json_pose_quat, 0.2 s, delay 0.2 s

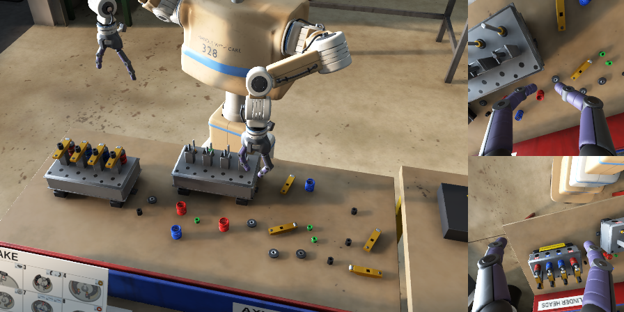R 324 -306 299, 0 0 -100, 0 100 0, 126, tips 0 -74 146, 0 74 147. L 419 273 179, 0 -1 -100, 10 99 -1, 29, tips 0 23 146, 0 -23 146. Base. Camera 1304 674 1142, -65 -34 -68, -47 88 1
{"right": {"position": [0.324, -0.306, 0.299], "rotation": [0.001, 0.000, -1.000, 0.000], "gripper": 0.126, "thumb": [0.000, -0.074, 0.146], "index": [0.000, 0.074, 0.147]}, "left": {"position": [0.419, 0.273, 0.179], "rotation": [0.002, -0.050, -0.999, 0.003], "gripper": 0.029, "thumb": [0.000, 0.023, 0.146], "index": [0.000, -0.023, 0.146]}, "base": [0.000, 0.000, 0.000]}

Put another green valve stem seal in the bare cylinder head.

{"right": {"rotation": [0.002, 0.000, -1.000, 0.000]}, "left": {"position": [0.439, 0.364, 0.145], "rotation": [0.000, -0.057, -0.998, 0.000]}}
